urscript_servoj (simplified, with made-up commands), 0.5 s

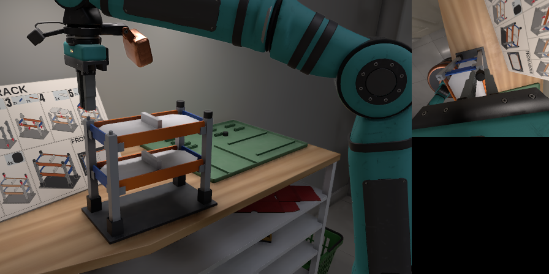R joints -6 7 75 0 98 127, 713 72 261, 0 0 -100, 86 -50 0, 19. Camera 220 653 446, 34 -88 -33, -93 -38 4
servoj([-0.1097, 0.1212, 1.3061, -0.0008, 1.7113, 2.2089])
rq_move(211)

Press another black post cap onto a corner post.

servoj([-0.1112, 0.1149, 1.3456, -0.0009, 1.6781, 2.2104])
rq_move(255)
